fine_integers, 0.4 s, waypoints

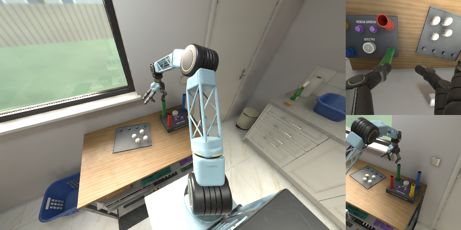R 830 -79 324, 2 6 -100, 5 100 6, 55, tips 0 -40 176, 30 122 159, 0 38 178, -30 124 157. Base. Camera 14 168 938, 65 -31 -69, -43 -90 0
82985,-7870,32441,738,31245,991,5549,0,-4048,17592,3034,12209,15943,0,3831,17775,-3034,12402,15741,0,0,0

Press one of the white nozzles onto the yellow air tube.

79677,3864,22266,4088,30995,927,5554,0,-4025,17613,3034,12450,15697,0,3924,17757,-3034,12445,15702,0,0,1
